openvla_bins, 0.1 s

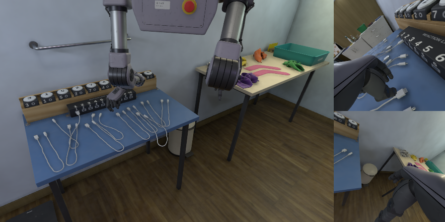R 286 -98 1089, -4 84 54, 12 -53 84, 96, tips 15 -12 123, 26 105 124, 5 106 125, -16 106 122, -40 102 103. L -316 -19 1194, -4 85 53, 76 -32 57, 23, tips 15 -28 125, 22 -66 125, 5 -66 125, -11 -40 66, -27 -37 60. Base. Camera 695, 4 -84 -54

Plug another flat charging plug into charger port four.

128 128 128 128 128 128 255 128 128 128 128 128 128 128 128 128 128 128 128 128 128 128 130 131 131 129 128 128 62 128 128 128 128 128 128 128 128 128 128 128 128 128 128 128 128 128 128
